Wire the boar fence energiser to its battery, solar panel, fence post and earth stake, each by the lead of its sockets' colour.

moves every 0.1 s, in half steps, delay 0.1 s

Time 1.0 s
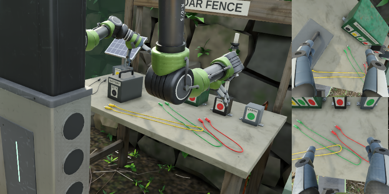C520 R578592521524582552589503454126t500425646i512574647m488574647e521549421 L502576605539584537592467479126t500575645i512426647m488426647e434541508

R499498498 L499498498
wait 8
Rt500501500i500499500m500499500
R499490496t500509500i500491500m500491500
R498482494500498497500t500512500i500488500m500488500
R497478490499490493500t500511500i500489500m500489500
R496478488498480488500t500510499i500490499m500490499
R494480487497470484500t500511500i500489500m500489500
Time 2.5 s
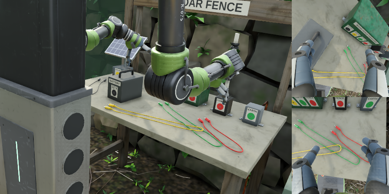C520 R578589520525582552591500458103t500439646i512559647m488559647e520549421 L502576605539584537592467479126t500575645i512426647m488426647e434541508

R494482487496464480500t500511500i500489500m500489500
R493486485497458477500t500512500i500488500m500488500
R493488482495454475500t500511497i500489496m500489496
R493492482496450473500t500511492i500489491m500489491
R494496479496448470500t500513485i500487485m500487485
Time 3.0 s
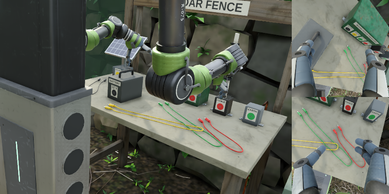C520 R576587518522579557598484486066t500457643i512541643m488541643e521548422 L502576605539584537592467479126t500575645i512426647m488426647e434541508

R492500481495444468500t500512487i500489488m500489488
R492502481493442467500t500511491i500489492m500489492
R492504481493442467500t500510496i500490497m500490497
R491506479493440467500t500507499i500494499m500494499
R492508478495440465500t500505500i500495500m500495500
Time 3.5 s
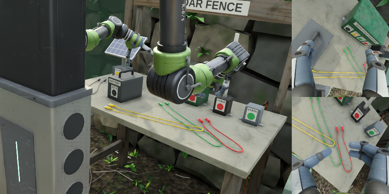C520 R575587514517577562591464521035t500473629i512525631m488525631e522548422 L502576605539584537592467479126t500575645i512426647m488426647e434541508

R492508478494440464500t500501500i500499500m500499500
R492510478494440464500t500506497i500495498m500495498
R492512481492440465500t500502500i500498500m500498500
R492514481493438467500t500506498i500496499m500496499
R492516481493438467500t500499501i500501501m500501501
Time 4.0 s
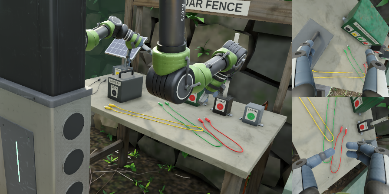C520 R574590510508576564559445559024t500479628i512520630m488520630e521548422 L502576605539584537592467479126t500575645i512426647m488426647e434541508

R491516479495440465500t500499501i500500501m500500501
R491516479494440464500
R491518479494440464500
R492520481495440465500
R493520482495442468500
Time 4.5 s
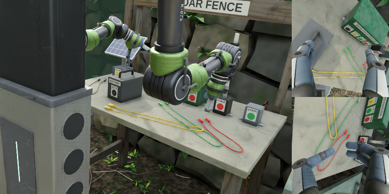C520 R572593507500578563520438576025t500478629i512520631m488520631e519549420 L502576605539584537592467479126t500575645i512426647m488426647e434541508

R493518482495446468500
R493518482494450471500
R493518485494452471500
R494518487496456473500
R494518487497460477500
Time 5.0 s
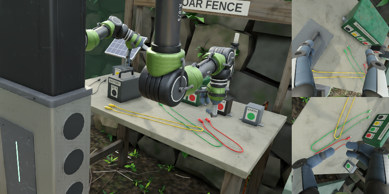C520 R571598504494581559474442577025t500478629i512520631m488520631e516549417 L502576605539584537592467479126t500575645i512426647m488426647e434541508

R496520488498470481500
R497518490498480488500
R496514493499490493500
R498510494
R497506497
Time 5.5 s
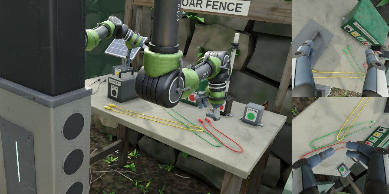C520 R570601502493582557458446573025t500478629i512520631m488520631e514549414 L502576605539584537592467479126t500575645i512426647m488426647e434541508

hold
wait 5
R499498496
hold
hold
hold
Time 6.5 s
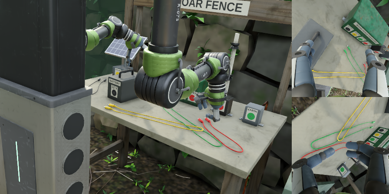C520 R570601502493582557458446573025t500478629i512520631m488520631e514549414 L502576605539584537592467479126t500575645i512426647m488426647e434541508

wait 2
L499498496 B501500500
L498498494 B502501500
L498498491 B503501500
L497500490 B504501500
L496500485 B505501500
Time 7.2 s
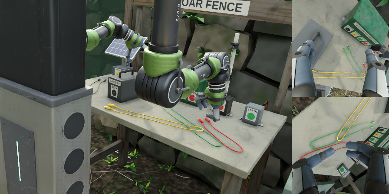C520 R570601503493582557458446573025t500478629i512520631m488520631e515549415 L502576606539584537592467479126t500575645i512426647m488426647e434542508

L495500484 B505502500
L495498481 B506502500
L492498478 B507502500
L491498476 B509502500
L493500475 B509503500
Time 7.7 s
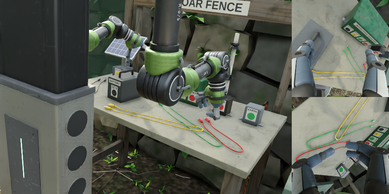C520 R571601506493582557458446573025t500478629i512520631m488520631e516549419 L502576606539584537592467479126t500575645i512426647m488426647e434543508

L493500472 B510503500
L492500471 B510503500
L490496469 B511503500
L489498465 B512503500
L489498465 B513503500
